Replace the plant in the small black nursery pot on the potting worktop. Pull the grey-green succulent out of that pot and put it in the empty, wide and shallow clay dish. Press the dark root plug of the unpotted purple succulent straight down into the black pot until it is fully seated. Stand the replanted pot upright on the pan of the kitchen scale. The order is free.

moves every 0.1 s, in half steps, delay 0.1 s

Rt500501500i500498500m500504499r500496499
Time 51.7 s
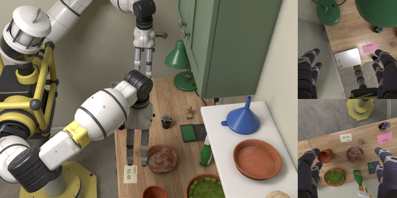C547 R485822490500600500510500599202t529383735i529616735m471616735r471384735e398761413 L490826622500600500490500400202t529617735i529383735m471383735r471617735e420762715

Rt500498498i500497500m500515493r500485493
Rt500514505i500484505m500515493r500485493
Rt500516506i500484505m500515493r500485493
Rt500515505i500484504m500515492r500485492
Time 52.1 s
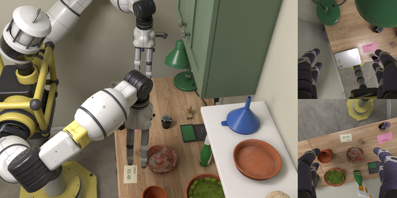C547 R485822490500600500510500599192t529390737i529608737m471630729r471370729e398761413 L490826622500600500490500400202t529617735i529383735m471383735r471617735e420762715

Ri500484504m500514492r500486492
Rt500502500i500484503m500514491r500486491
Rt500502500i500484503m500514491r500486491
Rt500503500i500489501m500514490r500486490
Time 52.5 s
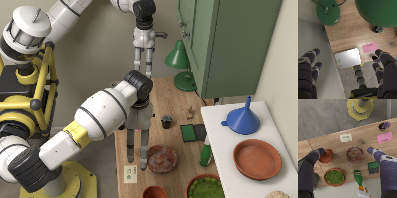C547 R485822490500600500510500599161t529401740i529588742m471647719r471353719e398761413 L490826622500600500490500400202t529617735i529383735m471383735r471617735e420762715

Rt500503500i500493500m500511492r500489492
Rt500503500i500495499
Ri500495500
Rt500502500i500495499
Ri500495499 Lt500499500i500501500m500501500r500499500
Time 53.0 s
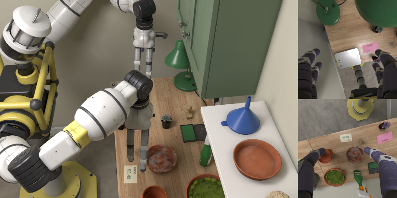C547 R485822490500600500510500599147t529404740i529577742m471659710r471341710e398761413 L490826622500600500490500400202t529617735i529383735m471383735r471617735e420762715

R495504507500498497500t500500499i500495499 L498500494498496501500t500488500i500512500m500512500r500488500
R488510514502496493500i500495499 L493498485497492502500
R478520527503492485500i500495499 L485498471495486504500t500490500i500511500m500511500r500489500
R470530539504490479500t500502500i500495499 L477496457492478503500t500494500i500511500m500511500r500489500
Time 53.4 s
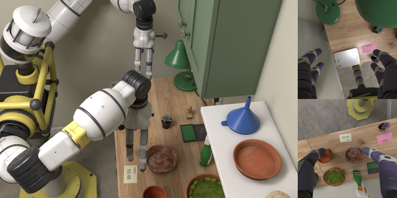C547 R484824492502600501509499600140t529405739i529570741m471659710r471340710e397761412 L490826621499600499493499400187t529607735i529394735m471394735r471607735e420762714

R467536549506486475500i500495498e465514462 L470496449491472505500t500495500i500511500m500511500r500489500
R468542556508484471500t500503500i500495498e462518458 L468494443489466506500t500494500i500511500m500511500r500489500
R473544559509484470500i500495499e468524459 L468494443488466507500t500493500i500511500m500511500r500489500
R480546562512482470500t500502500i500495499e476528463 L467494442486466508500t500492500i500511500m500511500r500489500
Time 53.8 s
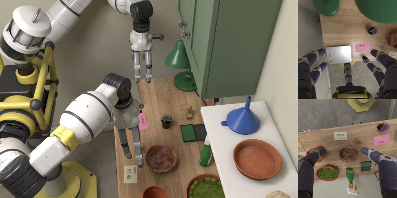C547 R479831502520598504499497600131t529407739i529564739m471660710r471340710e390763405 L484825610497600493514493401167t529599735i529406735m471406735r471594735e420759712

R489546564512480470500t500503500i500495498e482528468 L467492442486466508500t500492500i500511500m500511500r500489500
R497544564511482469500t500503500i500496498e492526473 L467492445485466507500t500492500i500511500m500511500r500489500
R504548563511482469500t500503500i500496498e500526480 L468494446485466507500t500491500i500511500m500511500r500489500
R511546565511480469500t500504500i500495498e508524484 L468492449485466507500t500491500i500511500m500511500r500489500
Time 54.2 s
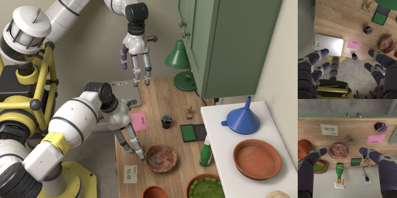C547 R477841516542590512485494599121t529411739i529557737m471660710r471340710e388767401 L476824597495598483541486410144t529589735i529419735m471419735r471581735e417756710

R521546565512480470500t500504500i500495498e517526489 L469492451486466508500t500491500i500511500m500511500r500488500
R528548565512482470500t500504500e526526495 L467490452485466507500t500491500i500512500m500512500r500488500
R536548566511482469500t500504500e537530502 L469492453485468507500t500490500i500512500m500512500r500488500
R543548568510480467500t500504500e549536504 L468490456485466507500t500490500i500512500m500512500r500488500
